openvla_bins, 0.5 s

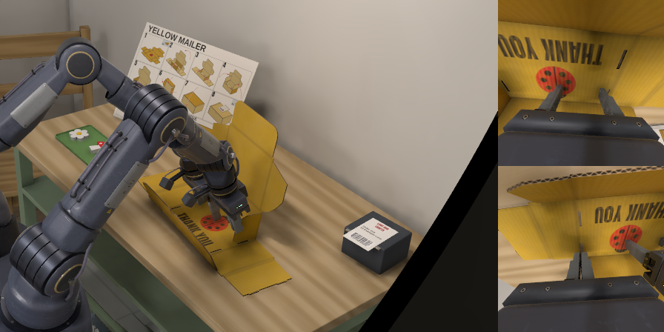R -29 142 1902, 21 73 65, -54 -46 70, 3. L -103 105 2038, 19 75 64, -54 -46 71, 70. Base. Camera 1161, 7 -86 -51

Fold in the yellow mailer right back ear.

134 152 148 122 121 138 10 127 124 126 126 131 127 162 128 128 128
